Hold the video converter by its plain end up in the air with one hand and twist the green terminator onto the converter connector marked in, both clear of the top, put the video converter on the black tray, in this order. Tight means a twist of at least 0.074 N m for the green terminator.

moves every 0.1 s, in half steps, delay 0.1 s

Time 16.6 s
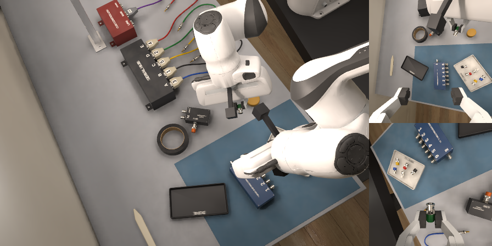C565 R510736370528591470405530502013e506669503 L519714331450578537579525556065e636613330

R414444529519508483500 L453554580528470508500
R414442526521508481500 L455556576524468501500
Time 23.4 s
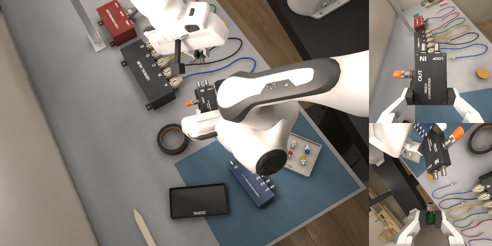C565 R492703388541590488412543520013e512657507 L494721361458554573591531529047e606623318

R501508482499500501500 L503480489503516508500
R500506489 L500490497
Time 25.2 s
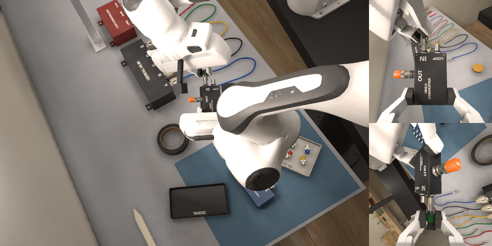C565 R493708378543590487413544521013e510660498 L495717359466550580592537517047e608622317

R500504489
R500504492 L500500500
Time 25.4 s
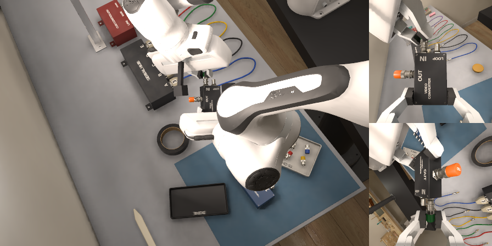C565 R493708377543589487413545521013e509660497 L495717358465550580592537517047e608622317

R501504493
hold
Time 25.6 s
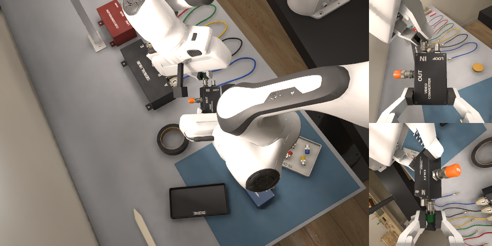C565 R493708376543589487413545521013e509660497 L495717358465550579592536517047e608622317

hold
R501500499500502494500 L499498507500498506500
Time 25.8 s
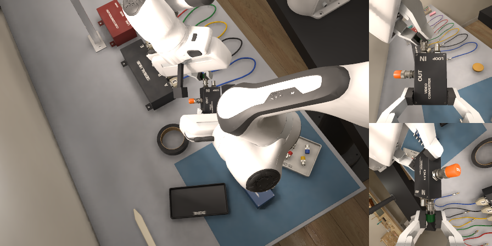C565 R493708376543589487413545521013e509661497 L495717358465550579592536517047e608622317

R501500499500506489500 L499498507502496513500
R503502497500510480500 L499500507500492520500
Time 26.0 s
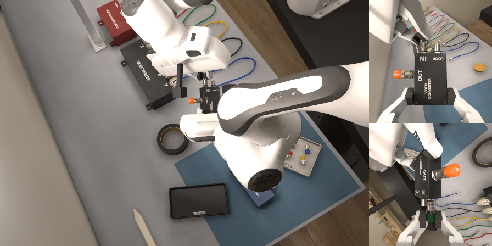C565 R493708376546588486415548522013e509662497 L495717358461548579589541519047e608622317

R503502497499512475500 L499500507501490525500
R501500499499514472500 L499500507502488527500
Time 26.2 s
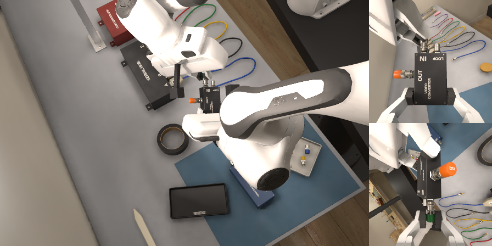C565 R493708376554583484421556526013e508664497 L495717358454544577584549523047e609622318

R503500500498514470500 L499500507501488528500
R503500500498514470500 L499500507501486528500
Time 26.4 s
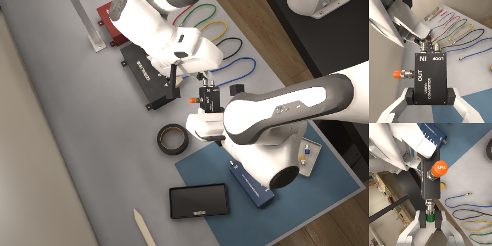C565 R493708376561577481429564530013e506667497 L495717358445538574577558527047e609621318

R501500501499514469500 L499500507501486528500
R503498500499514469500 L499500504501488528500
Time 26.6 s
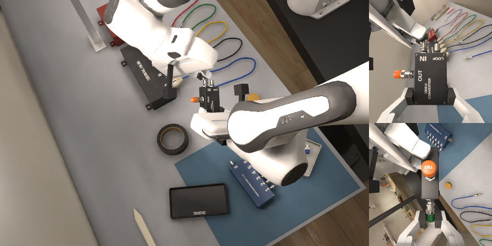C565 R493708377569569477439572534013e505671498 L495718359437532571569566531047e609621318

R501500501498514470500 L499502504501490528500
R501500501499514472500 L499502504502488527500
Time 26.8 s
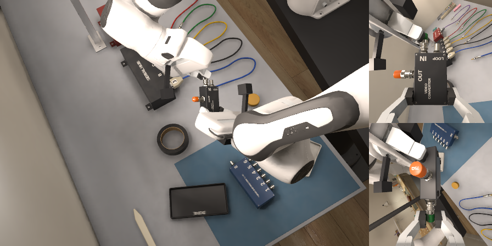C565 R493708377575561473450578536013e504674499 L494718359431525568559573534047e609621318

R501500499501514470500 L499502501502488527500
R501500499499512472500 L499500501502488527500
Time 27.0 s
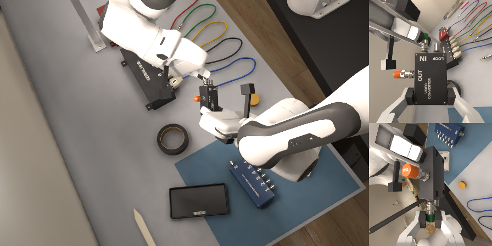C565 R493708377580552469461583539013e504678501 L494718359425517564550579537047e608622318

R500500500498512473500 L497502503501488525500
R500500500498512476500e499520513 L499500501500490523500
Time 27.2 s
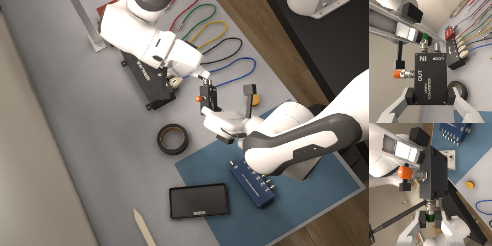C565 R493708377582546467468586540013e504679501 L494718359422512562542582538047e608622317

R500500497500510480500 L497500500502492518500
R501500499500506486500 L499500499502494516500
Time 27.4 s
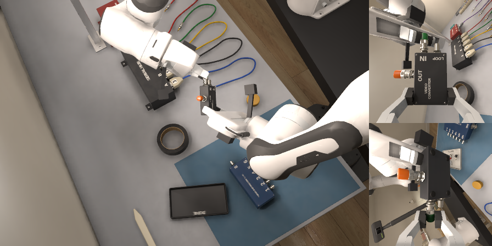C565 R493708376585537462479589541013e503682503 L494718359419504558533586540047e606623316

R500500500500506489500 L499500501502494513500
R500500500500504492500 L499500501500496508500
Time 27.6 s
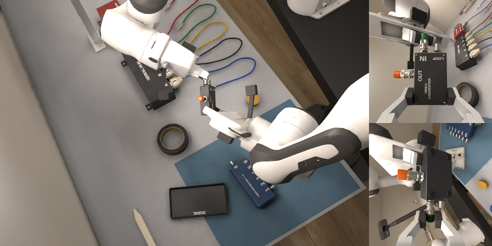C565 R493708377586534461484589542013e503684504 L494718359417500556528587541047e605624316

R500500500500502494500 L499500501501498504500
L500500500
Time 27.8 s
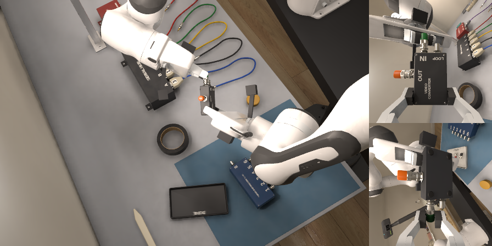C565 R493708377586532460486590542013e503684504 L493718359417498556526587541047e604624316

R501500501
R501500501
